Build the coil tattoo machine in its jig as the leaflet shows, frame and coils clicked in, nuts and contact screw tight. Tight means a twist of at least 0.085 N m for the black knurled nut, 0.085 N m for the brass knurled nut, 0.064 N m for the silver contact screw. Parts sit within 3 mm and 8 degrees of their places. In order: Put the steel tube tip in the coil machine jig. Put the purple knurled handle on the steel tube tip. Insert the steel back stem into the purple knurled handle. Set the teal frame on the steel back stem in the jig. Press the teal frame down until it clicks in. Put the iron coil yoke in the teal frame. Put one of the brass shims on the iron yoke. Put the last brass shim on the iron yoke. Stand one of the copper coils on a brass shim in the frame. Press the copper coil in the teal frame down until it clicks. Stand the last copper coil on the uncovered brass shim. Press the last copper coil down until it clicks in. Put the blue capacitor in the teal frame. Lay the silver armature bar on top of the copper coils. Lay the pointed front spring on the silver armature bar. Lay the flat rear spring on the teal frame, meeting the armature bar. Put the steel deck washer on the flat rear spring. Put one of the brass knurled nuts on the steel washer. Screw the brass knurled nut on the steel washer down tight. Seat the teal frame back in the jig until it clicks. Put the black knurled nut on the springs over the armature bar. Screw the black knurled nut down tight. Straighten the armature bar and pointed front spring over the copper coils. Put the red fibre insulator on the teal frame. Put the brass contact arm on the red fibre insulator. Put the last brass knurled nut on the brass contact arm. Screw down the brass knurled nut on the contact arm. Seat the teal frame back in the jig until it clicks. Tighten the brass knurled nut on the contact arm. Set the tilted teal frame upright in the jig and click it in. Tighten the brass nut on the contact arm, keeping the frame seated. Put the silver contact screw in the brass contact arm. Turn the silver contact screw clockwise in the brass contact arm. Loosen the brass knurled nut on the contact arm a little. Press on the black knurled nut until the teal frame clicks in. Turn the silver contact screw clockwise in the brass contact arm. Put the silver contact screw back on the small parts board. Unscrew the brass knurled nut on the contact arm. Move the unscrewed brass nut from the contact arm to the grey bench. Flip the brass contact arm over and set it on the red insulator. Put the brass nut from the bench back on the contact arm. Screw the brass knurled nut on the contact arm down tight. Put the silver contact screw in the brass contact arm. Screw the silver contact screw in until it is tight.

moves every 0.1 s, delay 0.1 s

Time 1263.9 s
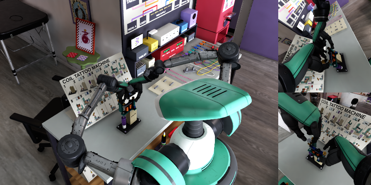C541 R489719497479589459413503550017t515524624i515569625m506544574r490540566l479539560e602652501 L477709483502600502462502408010t515471625i515436626m506456574r490460566l479461559e440678383

R503501501503508502500
R503501501503508502500
R502501501502508501500
R502501500502507501500
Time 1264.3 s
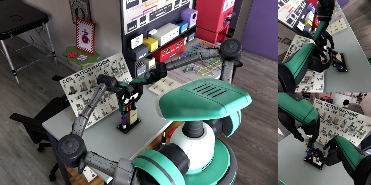C541 R489719497473589464419499558017t515524624i515569625m506544574r490540566l479539560e602647498 L477709483502600502462502408010t515471625i515436626m506456574r490460566l479461559e440678383

R502502501502505501500e497488492
R502504500
R501506501500501500500e501505504
R501506501e501506504
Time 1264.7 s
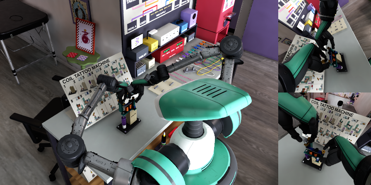C541 R490720498470590468423497563017t515524624i515569625m506544574r490540566l479539560e600641495 L477709483502600502462502408010t515471625i515436626m506456574r490460566l479461559e440678383

Re501504503
hold
hold
hold
